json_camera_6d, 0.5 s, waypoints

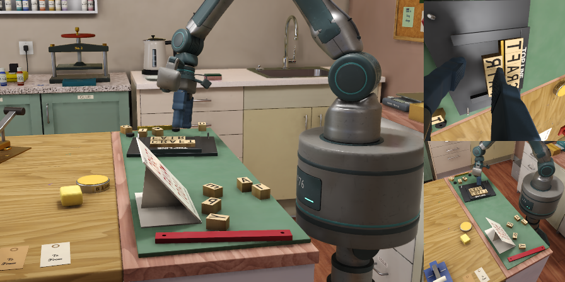R -100 -52 1615, -11 99 -6, -31 -9 -95, 48. Base. Camera 429, 0 -97 -24
{"arm": {"position": [-0.100, -0.052, 1.615], "rotation": [0.944, 0.082, -0.320, -0.312, -0.094, -0.945], "gripper": 0.048}, "base": [0.000, 0.000, 0.000]}

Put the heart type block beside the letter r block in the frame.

{"arm": {"position": [-0.141, -0.071, 1.690], "rotation": [0.247, 0.241, -0.938, -0.934, -0.200, -0.297], "gripper": 0.048}, "base": [0.000, 0.000, 0.000]}
